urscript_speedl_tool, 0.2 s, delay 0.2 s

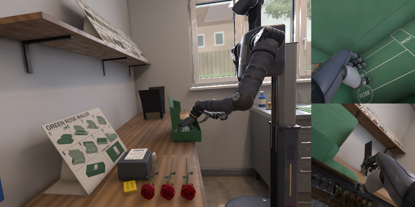R 333 361 1558, -85 52 12, -51 -86 7, 48, tips 15 16 124, 21 78 125, 4 79 125, -12 79 121, -28 81 109. L 169 375 1170, 1 100 4, 99 -1 -15, 30, tips 15 -24 124, 21 -70 125, 4 -70 125, -13 -70 122, -27 -72 109. Base. Camera 393, -1 13 99, 100 8 0

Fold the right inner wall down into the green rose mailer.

speedl(in_tool([-0.001, 0.030, 0.097, -0.21, 0.00, 0.01]), a=5) # right
rq_move(127) # right
set_thumb([0.000, 0.000, 0.000]) # right
set_index([0.000, 0.000, 0.000]) # right
set_middle([0.000, 0.000, 0.000]) # right
set_ring([0.000, 0.000, 0.000]) # right
set_little([0.000, 0.000, 0.000]) # right
speedl(in_tool([0.000, 0.000, 0.000, 0.00, 0.00, 0.00]), a=5) # left
rq_move(153) # left
set_thumb([0.000, 0.000, 0.000]) # left
set_index([0.000, 0.000, 0.000]) # left
set_middle([0.000, 0.000, 0.000]) # left
set_ring([0.000, 0.000, 0.000]) # left
set_little([0.000, 0.000, 0.000]) # left
set_base([0.000, 0.000, 0.00])
